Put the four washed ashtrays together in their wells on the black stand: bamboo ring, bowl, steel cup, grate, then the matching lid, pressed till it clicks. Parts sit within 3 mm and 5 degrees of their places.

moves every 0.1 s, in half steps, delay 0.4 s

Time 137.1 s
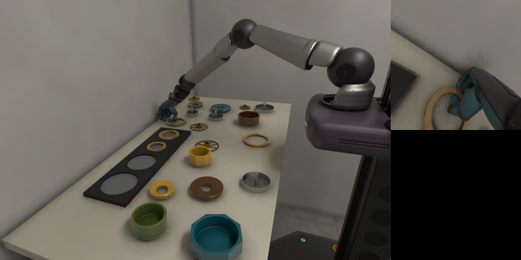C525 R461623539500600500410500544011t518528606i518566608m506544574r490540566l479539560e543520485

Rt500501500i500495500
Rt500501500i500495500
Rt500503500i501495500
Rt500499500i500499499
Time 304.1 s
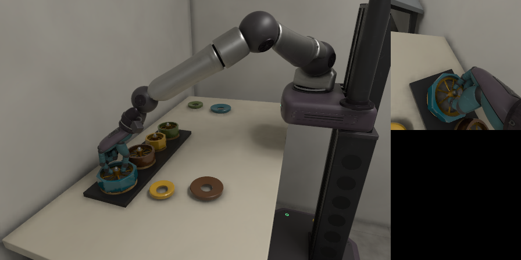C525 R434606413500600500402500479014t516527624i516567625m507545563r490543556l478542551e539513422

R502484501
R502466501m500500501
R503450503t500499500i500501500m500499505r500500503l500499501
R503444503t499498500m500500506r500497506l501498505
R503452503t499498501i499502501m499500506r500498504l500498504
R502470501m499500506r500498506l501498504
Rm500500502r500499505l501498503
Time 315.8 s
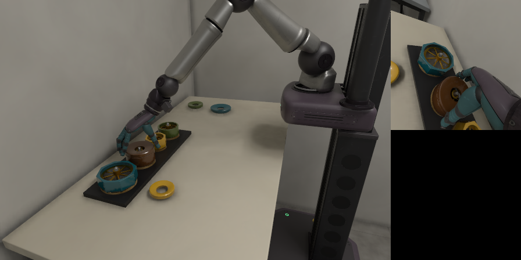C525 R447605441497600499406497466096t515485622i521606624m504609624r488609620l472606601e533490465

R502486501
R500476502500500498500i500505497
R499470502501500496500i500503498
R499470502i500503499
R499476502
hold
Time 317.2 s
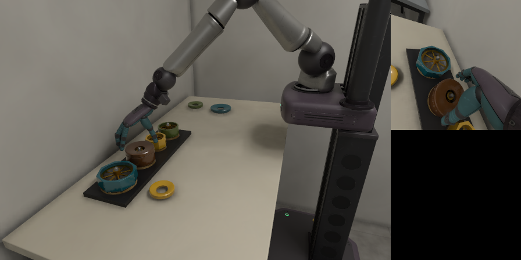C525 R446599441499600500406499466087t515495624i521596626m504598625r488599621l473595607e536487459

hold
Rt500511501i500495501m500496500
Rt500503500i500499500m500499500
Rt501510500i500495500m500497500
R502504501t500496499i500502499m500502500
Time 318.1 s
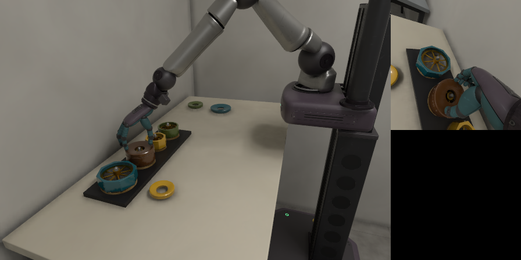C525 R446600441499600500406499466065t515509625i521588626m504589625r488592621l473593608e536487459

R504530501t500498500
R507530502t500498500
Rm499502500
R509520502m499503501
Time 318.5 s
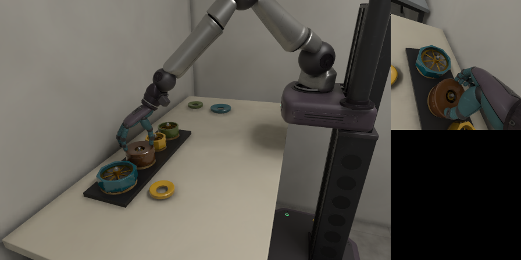C525 R446601441499600500406499466072t515503624i521591625m504590625r488592621l473593608e535488460

R509508502
R509496502m500503501
R507486502m500503501
R507484502
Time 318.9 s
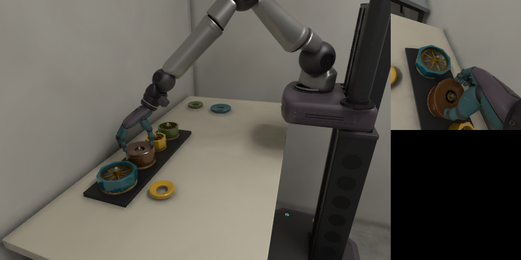C525 R446601441499600500406499466073t515503624i521591625m504590624r488592621l473593608e534489459

R504484501500500500500
Rt500501500m500499500
Rm500498500
hold
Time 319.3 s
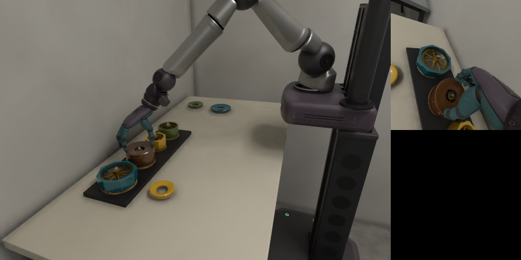C525 R446600441499600500406499466075t515502624i521591625m504593626r488592621l473593608e535488460

R502498501
R502500501
R502506501
R502514501
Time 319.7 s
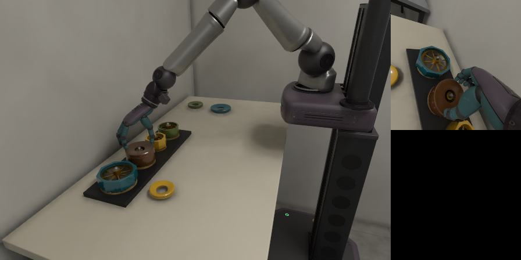C525 R446599441500600500406500466074t515502624i521591625m504591626r488592621l473593608e536487459

R502522501
R502528501
R502530501
R504536501500500498500
R505538503t500501500
R507534502m500503501
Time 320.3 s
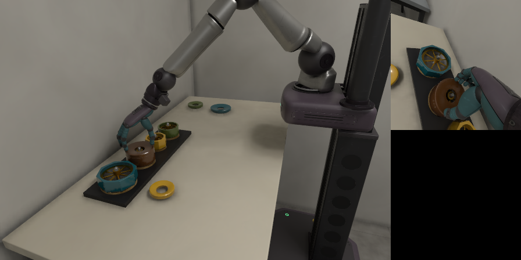C525 R446601441499600500406499466073t515502624i521591625m504591625r488592621l473593608e535488460

R507524502m500504501
R509510502t501503501m500505502
R507496502t501504501
R507484502m500505502
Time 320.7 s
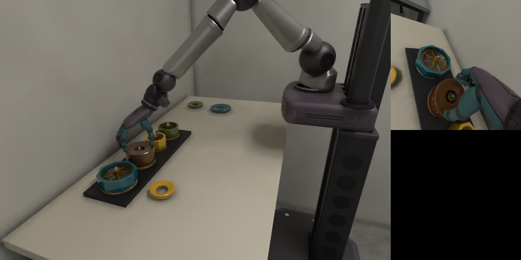C525 R445601441499600500406499466075t515500624i521591625m504589624r488592621l473593608e534489459

R505482503
Rt499500500m500504501
Rt500499500m500499500
Rm500498499
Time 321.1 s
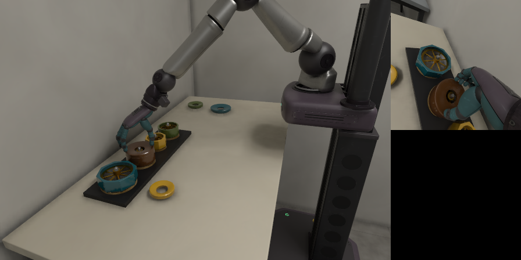C525 R446601441499600500406500466073t515503625i521591625m504591625r488592621l473593608e535488459

Rt500499500m500497499
hold
R506496499t500493500i500507500m500506500r500507500l500505498
R513488484500498500500t500491500i500508500m500508500r500508500l500506497e510494481
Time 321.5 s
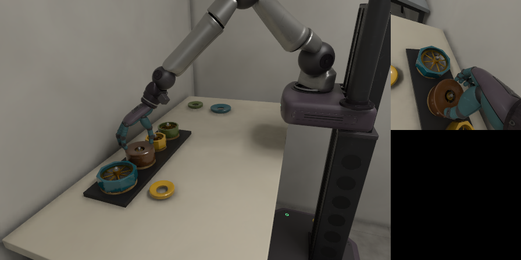C525 R446599441500600500406500466073t515503625i521591625m504592626r488592621l473593608e536487459

R524480463500496500500
R541482432500492500500
R557490407500488500500
R568500390500484500500
R574510383500482500500
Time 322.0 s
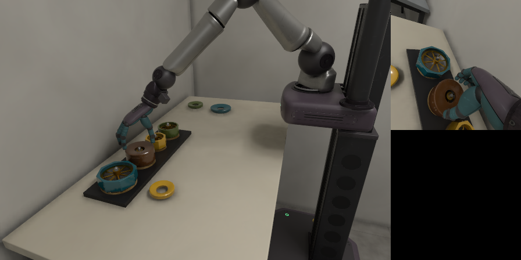C525 R447598440500600500406500466087t515496625i521598625m504598625r488598622l473597606e537486458

R573518381500482500500
R574528383500482500500
R567544395500486500500
R558560409500488500500
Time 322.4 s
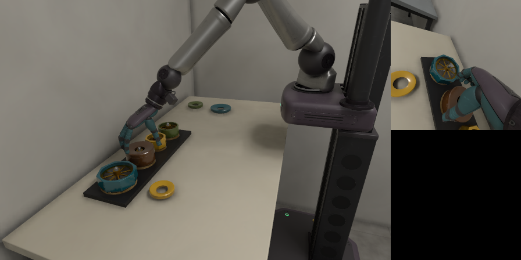C525 R456597424500600500409500458090t515494625i521599625m504599625r488599621l473596606e542483452

R540566438
R526562463
R513542484
hold
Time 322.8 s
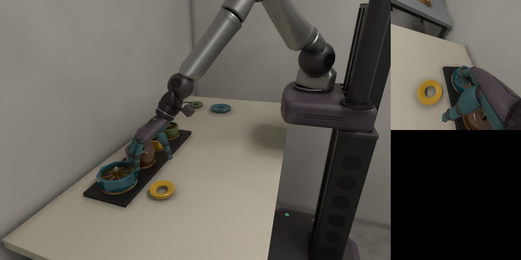C525 R465602408500600500412500452090t515494625i521599625m504599625r488599621l473596606e543485446

hold
hold
hold
R500514502
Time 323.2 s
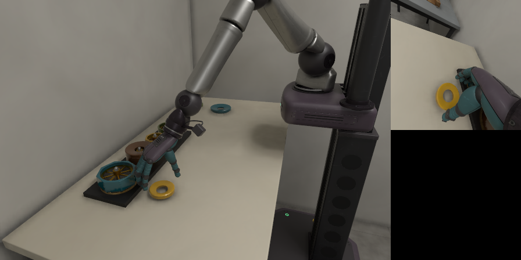C525 R469611402500600500414500450090t515494625i521599625m504599625r488599621l473596606e538489446

R500528502
R500536502
R502532501
R504522501
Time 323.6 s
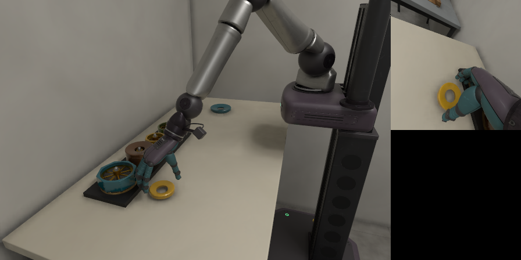C525 R469612402500600500414500450090t515494625i521599625m504599625r488599621l473596606e538490446

hold
hold
Rt500505500i500493500m500494500r500494500l499494503
Rt500511500i500487500m500488500r500488500l499488503
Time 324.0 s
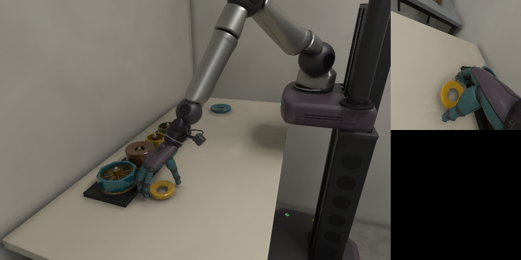C525 R469617402500600500414500449090t515494625i521599625m504599625r488599621l473596606e534494448

Ri500488500m500488500r500488500l500488502
Rt500509499i500488500m500488500r500488500l500496500
Rt500501500i500498500m499500500r500495500
Rt500510501i500496500m500500499
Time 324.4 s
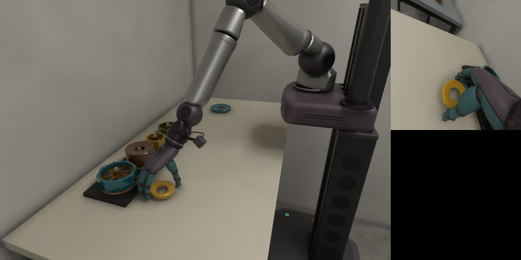C525 R469618402500600500414500449079t515499625i521592625m504594625r488594621l473589609e534494449

Rt501520501i500493500m500499500
Rt501523500i499490500m501496500l500501500
Rt501522499i499487500m500493500r500498500l500499500
Rt501520499
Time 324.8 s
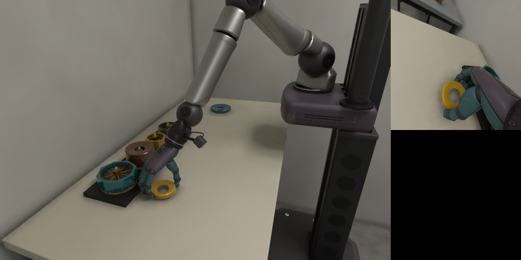C525 R469618402500600500414500449071t515502624i521587625m504589625r488584621l473585609e534494449

R502496500r500497500
R502488501m501492499r500497500
R502478501
R502464501
R502458500
R502464500
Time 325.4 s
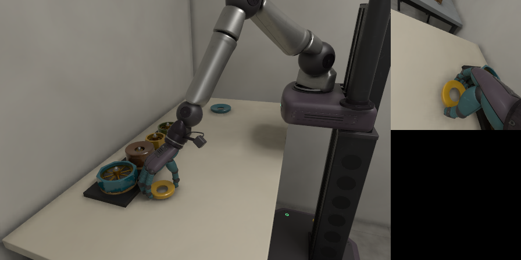C525 R469618402500600500414500449068t515505625i521588625m504589625r488584622l473584609e534494449

hold
hold
hold
hold
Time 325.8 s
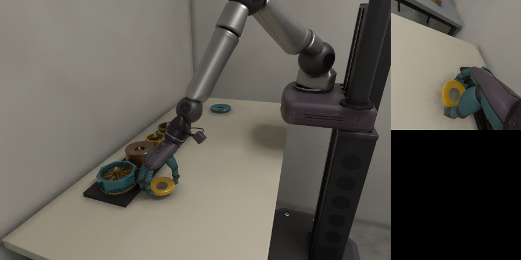C525 R469613402500600500414500450068t515504625i521587625m504588625r488583622l472584609e537490447

R501470506
R499444515500502500500
R495424545500506500500
R488422577500512500500t500521499m500494500r500497500e541450515
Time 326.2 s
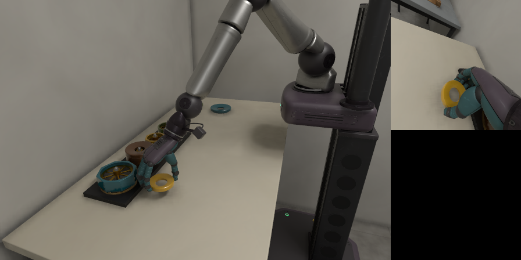C525 R469611402500600500414500450068t515504625i521587625m504588625r488583622l472584609e538490446

R480436612500520500500e528456536
R476452634500526500500e517464545
R474470645500530500500e506474550
R473480649500534500500e500482549
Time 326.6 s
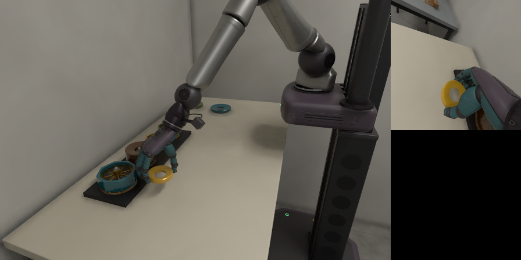C525 R468602407500600500413500452068t515504625i521587625m504588625r488583622l472584609e544483446

R474486651500536500500e497488546
R472490651500536500500e496494542
R474490651500534500500e494498541
R473492647500532500500e490502542
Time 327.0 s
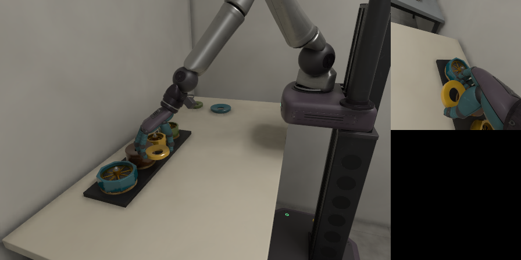C525 R464596428500600500406500465068t515504625i521587625m504589626r487583622l472584609e546478454

R476500634500526500500e484506545
R481510614500520500500e479512548
R489528581500514500500t499521499m501493499e474518552
R494540549e470524555
